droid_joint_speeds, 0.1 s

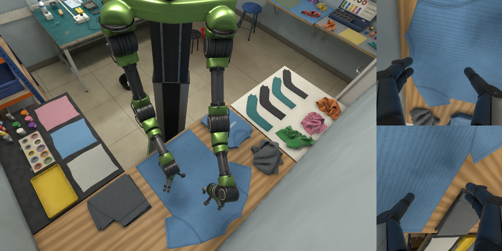R joints -27 21 60 12 -99 43, 533 -4 896, 29 -14 -95, 92 -24 32, 100, tips 0 -59 145, 12 59 146, -12 59 146. L joints 5 40 41 22 -106 40, 653 240 971, 10 6 -99, -71 -69 -11, 101, tips 0 59 146, 12 -59 147, -12 -59 147. Torso joints 816. Base. Camera 919 18 2160, -54 7 -84, 3 100 7

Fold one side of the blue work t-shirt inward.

[-0.40, -0.34, 0.49, 0.14, 0.24, 0.61, 0.28, 0.000, 0.021, 0.000, 0.000, -0.023, -0.001, 0.000, -0.023, -0.001, 0.38, -0.27, 0.37, 0.18, 0.10, 0.31, 0.26, 0.000, -0.010, 0.000, 0.000, 0.018, 0.000, 0.000, 0.018, 0.000, 0.000, 0.000, 0.000, 0.00]
